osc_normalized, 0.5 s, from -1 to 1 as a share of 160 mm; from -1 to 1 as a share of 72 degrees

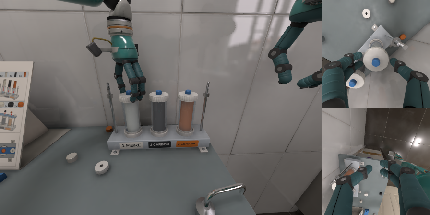R 401 -262 1043, 0 -1 -100, -98 -21 0, 16, tips 0 -17 145, 12 16 147, -12 16 147. L 542 77 978, 1 -2 -100, 76 65 0, 62, tips 0 40 145, 12 -39 146, -12 -39 146. Base. Camera 201 -4 1075, 92 -4 -39, -5 -100 0

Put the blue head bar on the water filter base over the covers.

[0.000, 0.000, 0.000, 0.000, 0.000, 0.000, 0.75, 0.000, 0.000, 0.000, 0.000, 0.000, 0.000, 0.000, 0.000, 0.000, -0.040, 0.107, 0.368, -0.001, -0.001, -0.021, 0.16, 0.000, -0.029, 0.000, 0.000, 0.034, 0.000, 0.000, 0.034, 0.000, 0.000, 0.000, 0.000]
